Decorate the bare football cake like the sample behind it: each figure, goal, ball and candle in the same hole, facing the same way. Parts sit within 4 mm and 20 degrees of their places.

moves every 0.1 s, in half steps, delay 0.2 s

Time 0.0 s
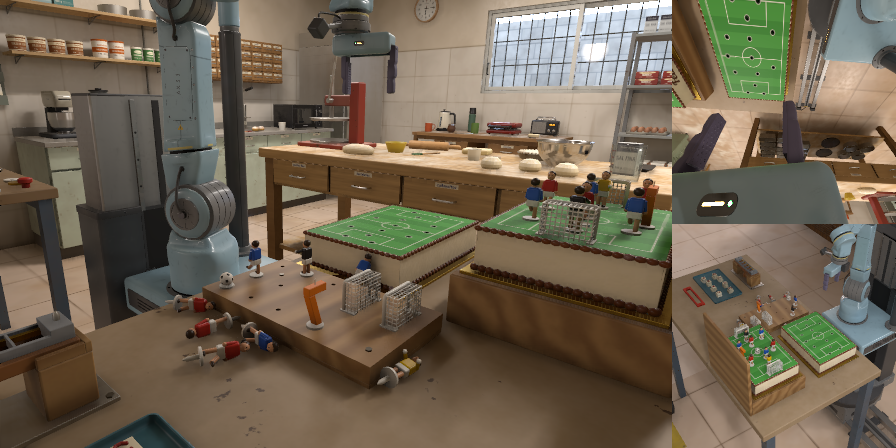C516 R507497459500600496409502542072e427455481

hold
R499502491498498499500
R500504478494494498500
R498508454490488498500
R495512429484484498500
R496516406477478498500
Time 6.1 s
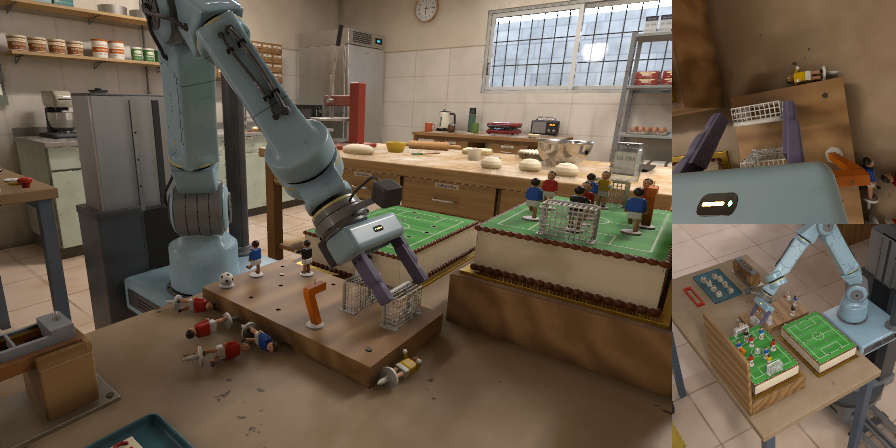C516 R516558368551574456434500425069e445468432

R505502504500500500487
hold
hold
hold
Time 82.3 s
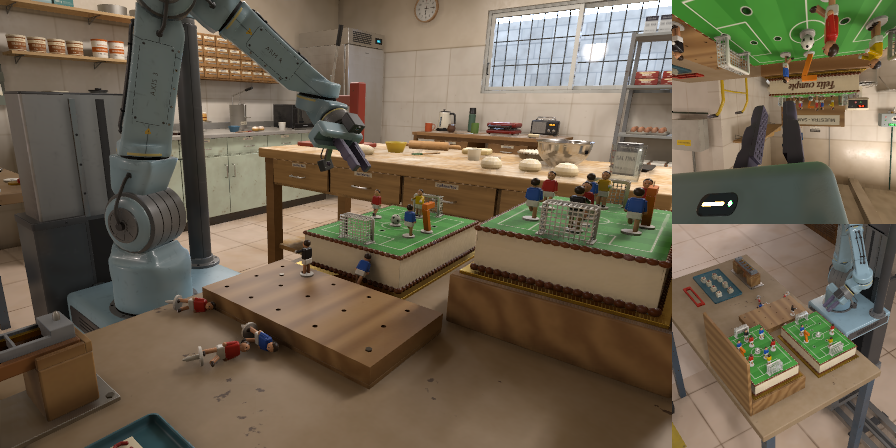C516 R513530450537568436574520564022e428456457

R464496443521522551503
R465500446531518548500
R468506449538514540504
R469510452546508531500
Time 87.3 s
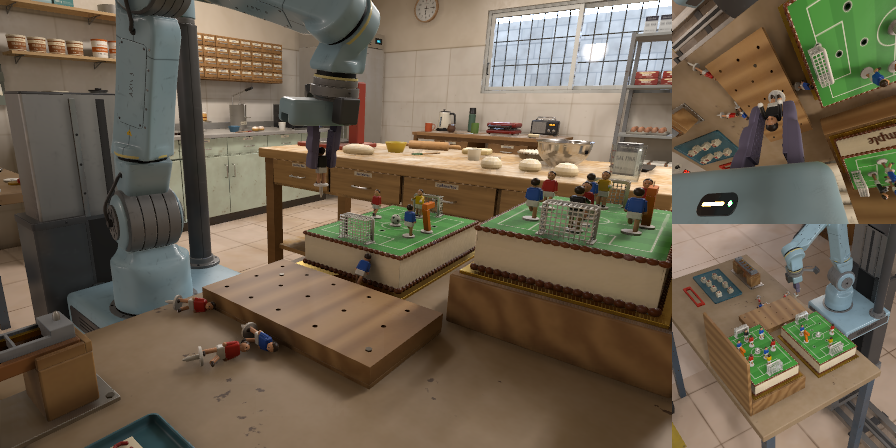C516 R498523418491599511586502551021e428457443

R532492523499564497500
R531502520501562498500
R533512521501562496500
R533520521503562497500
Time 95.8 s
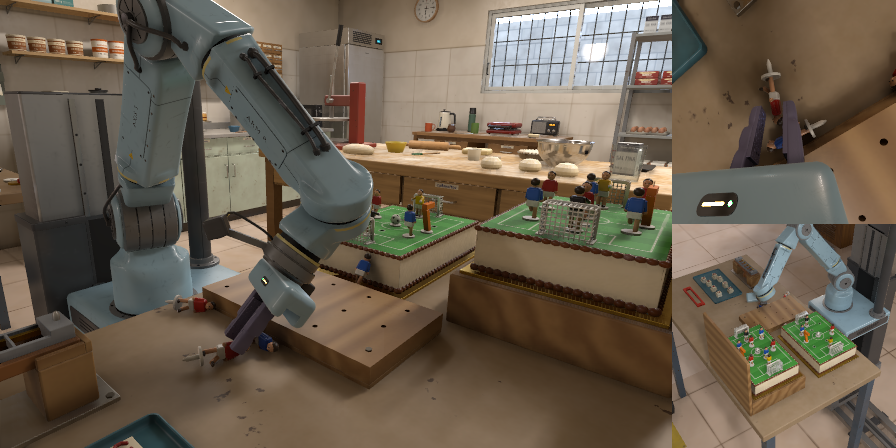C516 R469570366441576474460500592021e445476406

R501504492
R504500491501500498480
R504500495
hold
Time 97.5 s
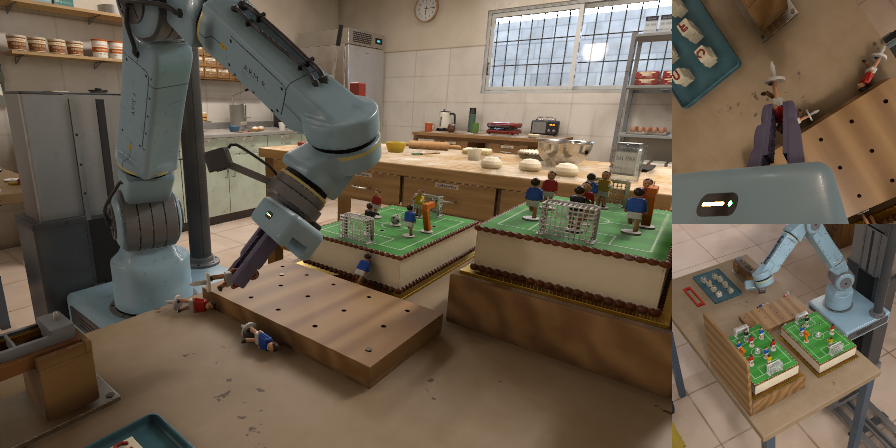C516 R472543366441576474460500591009e440467420

R545398524477504487500e493484540
R552406531467506479500
R555416534460508472500
R558430538458510465500
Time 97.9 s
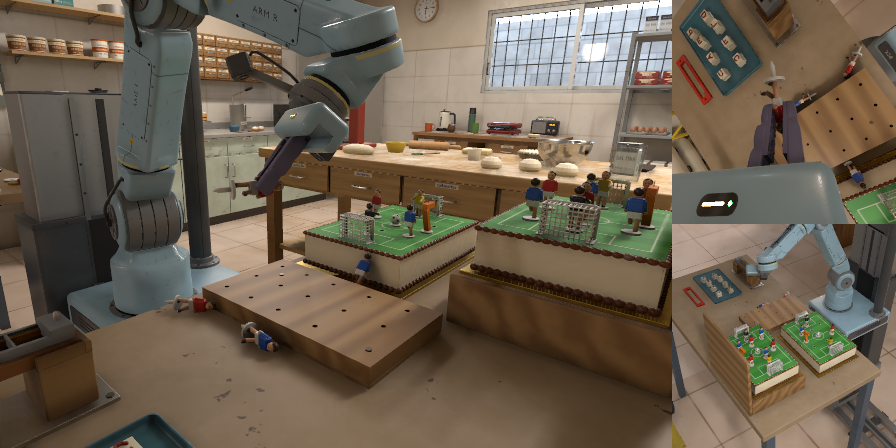C516 R481520371447577465463516591009e438463429

R560442540457510456500
R559454546462510449500
R556466549467510447500
R556478554473510442500
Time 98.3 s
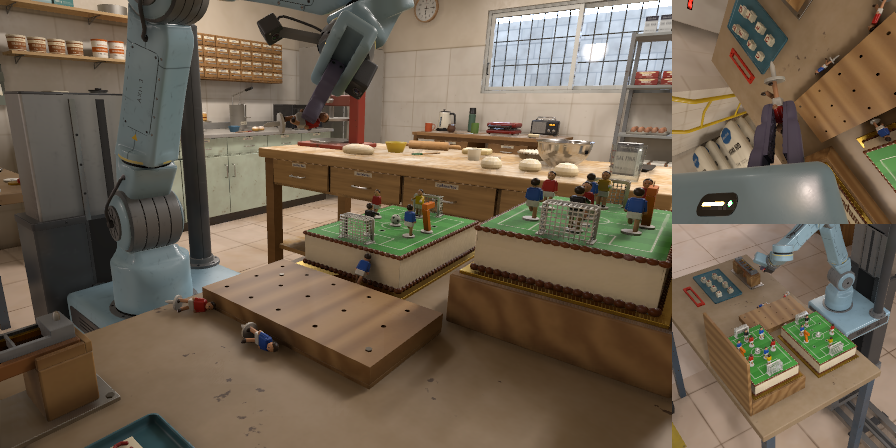C516 R494505380466575444480553583009e435459438

R554488559479508438500
R549496562488508437500
R548504566493508435500
R546512569501508436500
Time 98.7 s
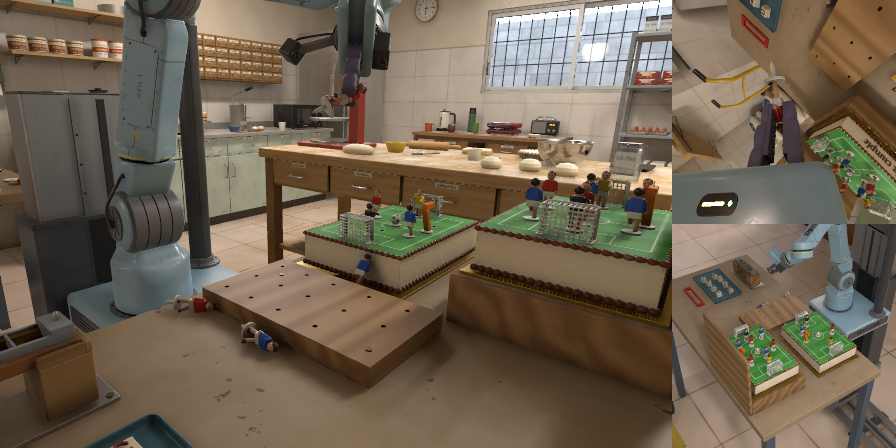C516 R506501392494572431513569571009e429457446

R541518572507508436500
R536526574516506437500
R533534577521504440500
R527542579525504445500
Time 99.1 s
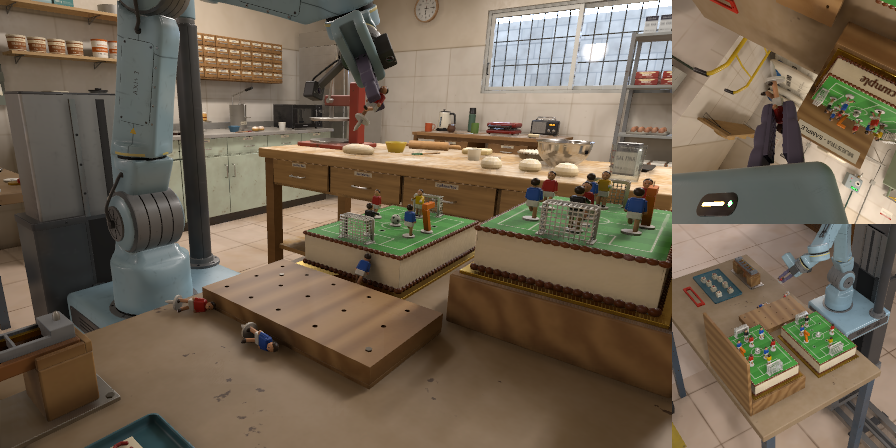C516 R516504407524569431548553570009e422455454

R525550580528504451500
R518562576526504461500
R514570570522502472500
R509584566518502481500
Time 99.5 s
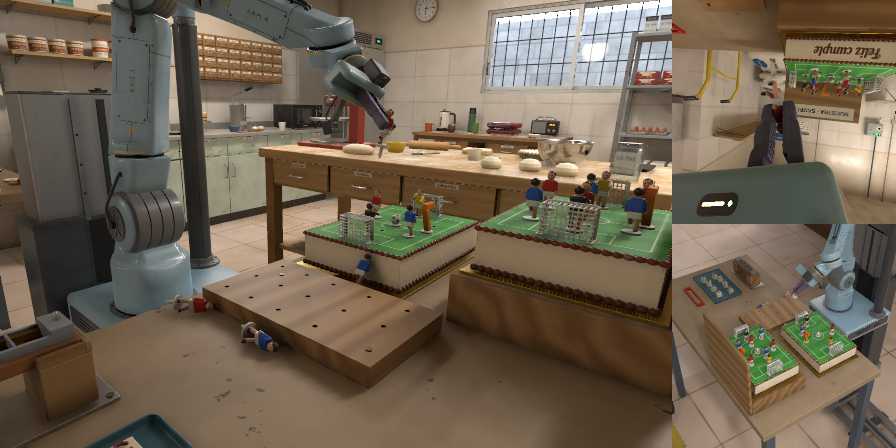C516 R522514424549565443564517575009e419455458

R504594557511500489500
R502590544505500493500
R501578530
R499554519
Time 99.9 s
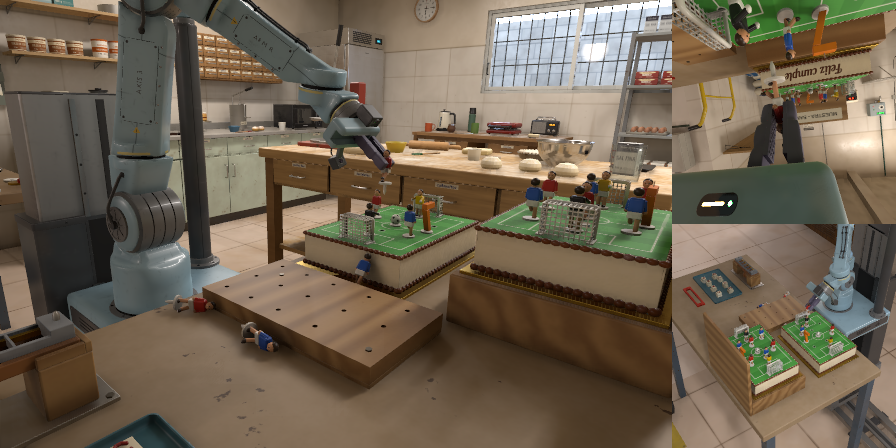C516 R523533438557564449566501575009e427456454

R499532508
R499514502
hold
hold
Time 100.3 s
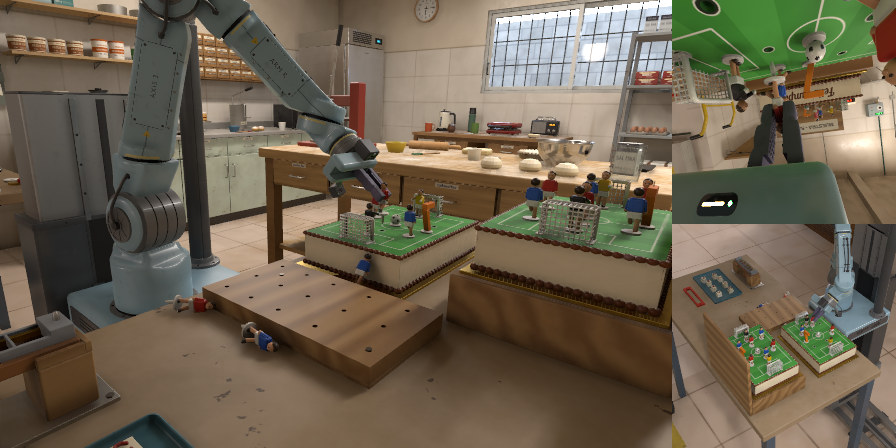C516 R523542442558564449566501575009e433457451

R500500500
hold
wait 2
R501504498503500503500
R501508496506502507500
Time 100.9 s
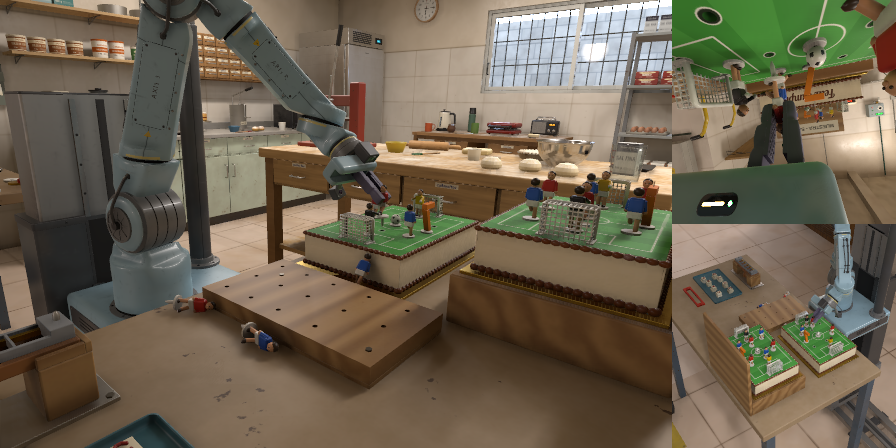C516 R523543441558564449566500575009e434458451

R501510496507502505500
R501512498
R500512500
R502510501e511504489
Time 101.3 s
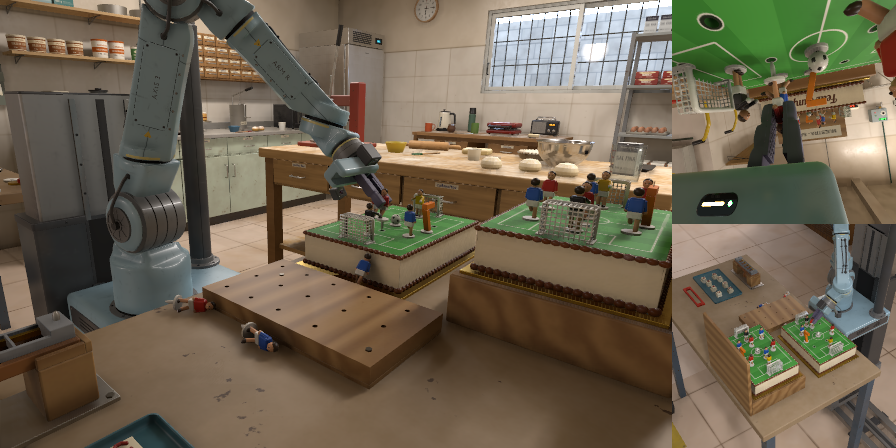C516 R524545441555568451567500575009e435458450

R500510500
R498512499
R499512502
R500510500
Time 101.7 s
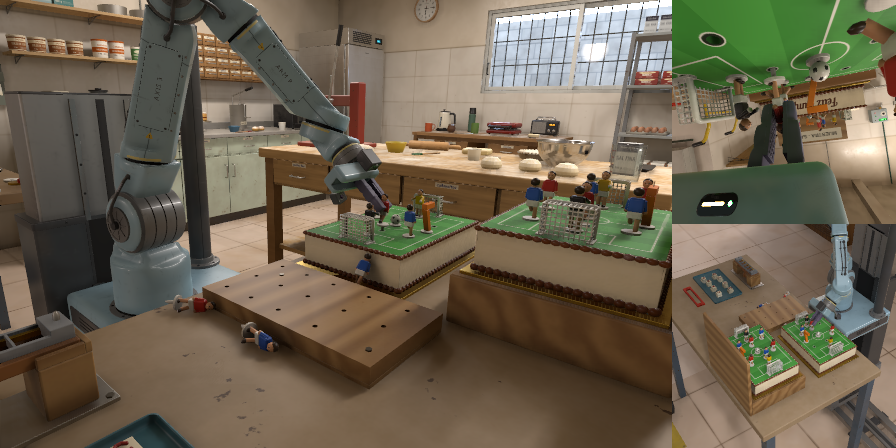C516 R524548441555568451567500575009e437459448

R500510500
R500510500
hold
R501500498
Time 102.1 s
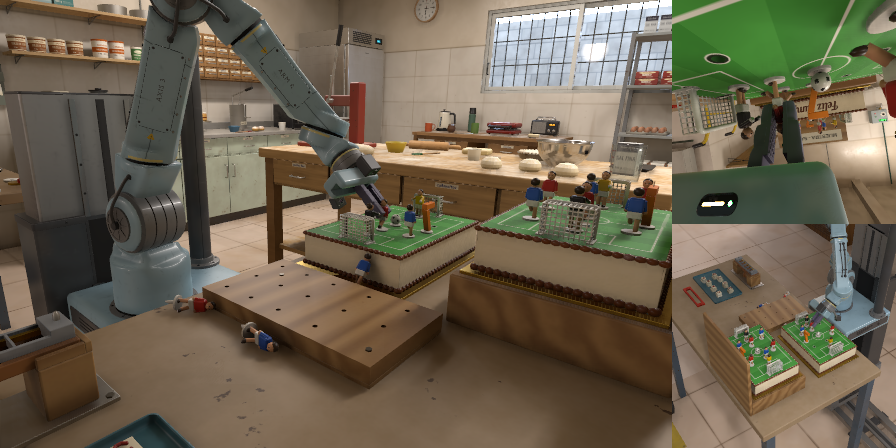C516 R524549441555567451567500575009e439459447

hold
R500498500
hold
hold
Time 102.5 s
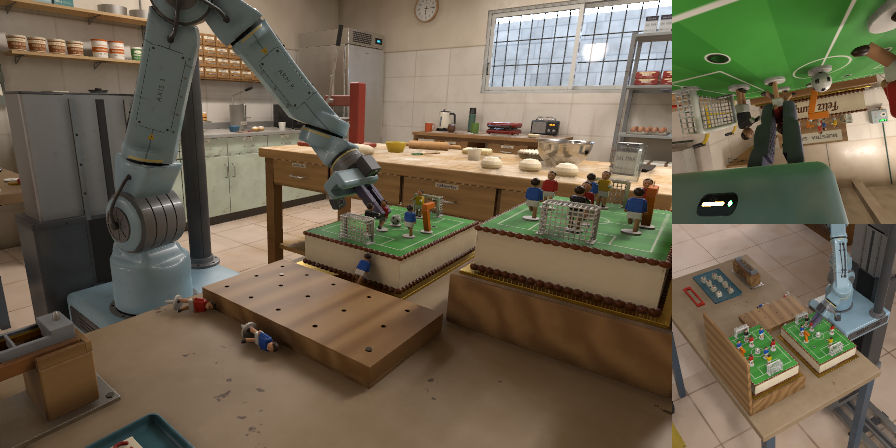C516 R523549441555568451567500575009e438459447

hold
R502500501500500500510
R502500501500500500503
hold
R502500501500500500495
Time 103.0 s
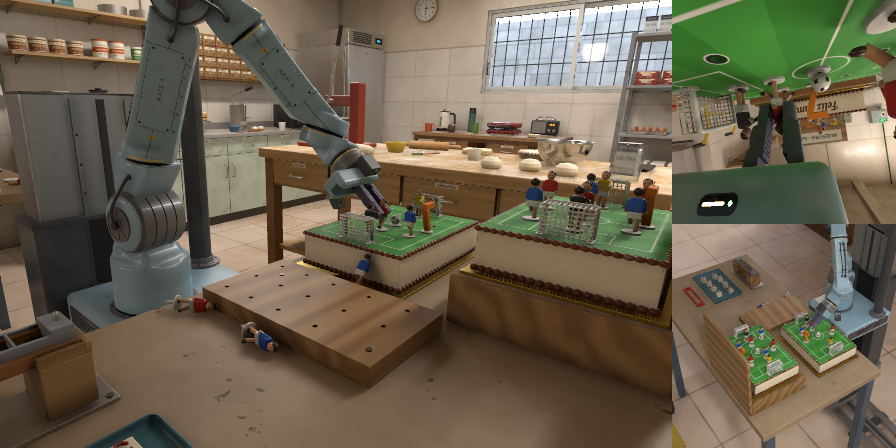C516 R524549441555568451567500575018e439459447

R500498504
R495494507
R489486511
R483480515
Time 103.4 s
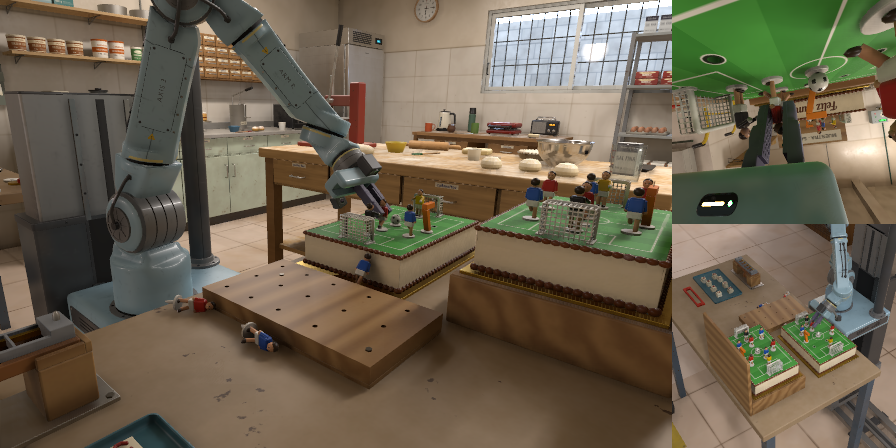C516 R524549442555568451567500575013e438459448

R477472510501504503500
R474464501503510503500
R475464482509522504500
R475468460512534507500
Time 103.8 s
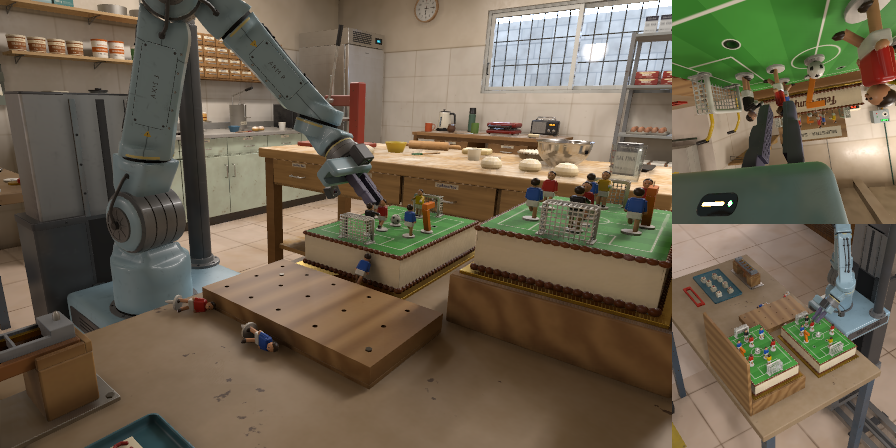C516 R520544444553569450568500573013e433457451

R475474441518544509500
R475480430522552509500
R474484428524556509505
R474490434526556510500
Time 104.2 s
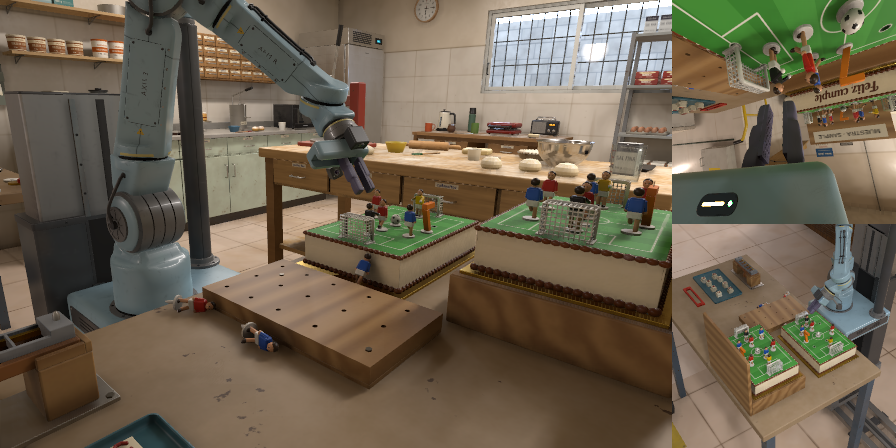C516 R514537434535577446586496551013e426456454

R477496444528554506510
R479500453530554505500
R485502460533554504506
R491506467534552500500
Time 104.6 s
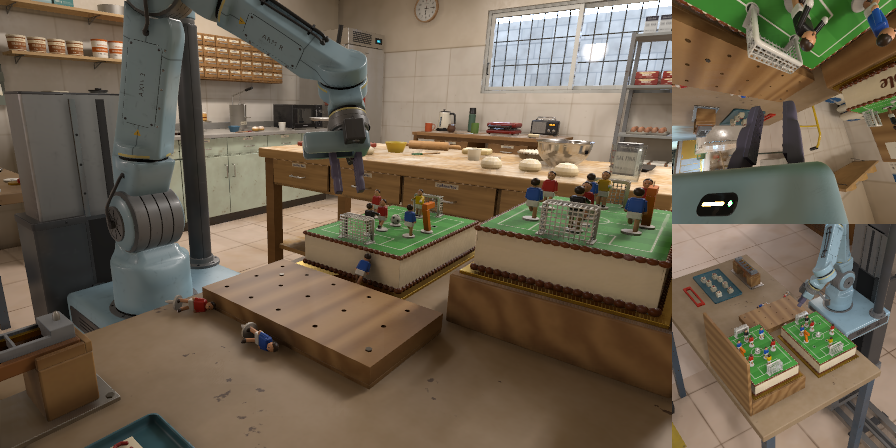C516 R508535420506590457600495506024e430457447

R499512470536550497504
R508518473537548493500
R518528477538546489500
R523540479537542487500e518518443
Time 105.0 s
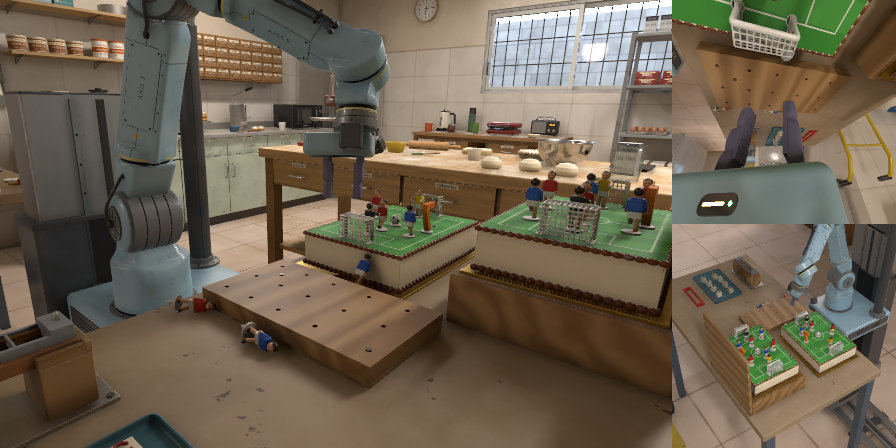C516 R508538413497598482594497466033e434459439

R525550480531536486500
R524554483524528488500
R518546492517518489500
R510532495509510493500
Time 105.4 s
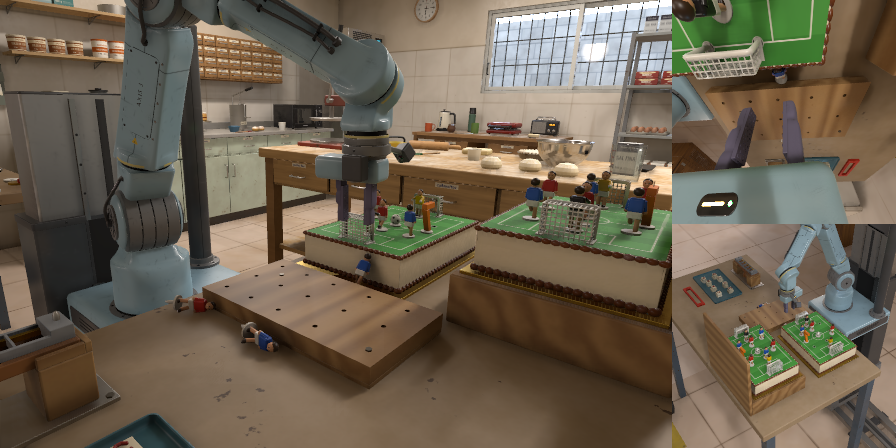C516 R513548409505600506581500441033e439464427

R504518500
hold
hold
hold
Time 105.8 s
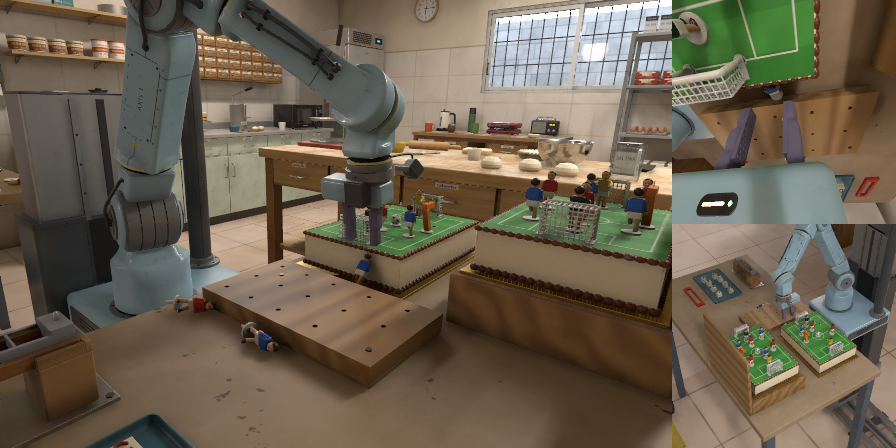C516 R514553408508599510578500438033e440465424

R500500500
hold
R500500500502500501500
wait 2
R500510500500502500500
R497522501500504500500
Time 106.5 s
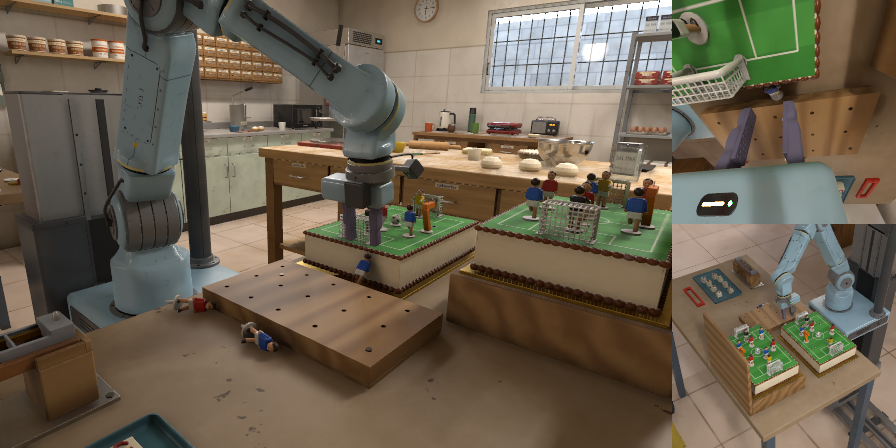C516 R514553408508599511578501438033e440465424

R497538501500504500500
R499546502500504500500
R503544503
R503536503500502500500
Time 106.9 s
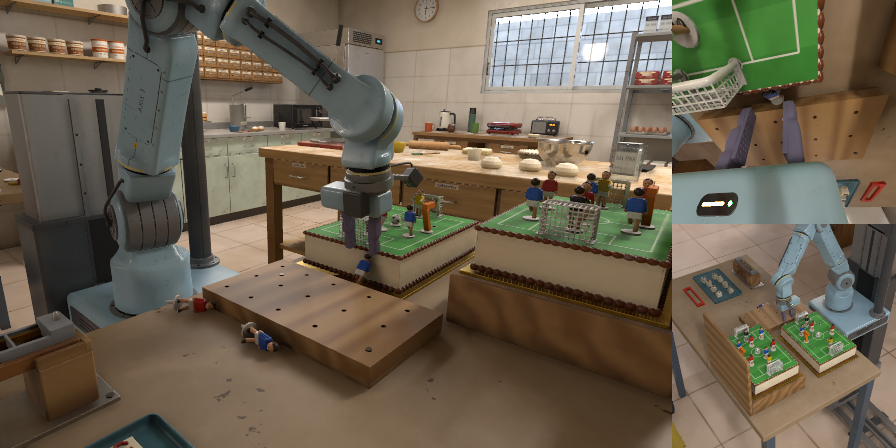C516 R514559408508599511577501436033e443467422

R501524503
R499514502500500500492
R494506504
R493502506500500500481
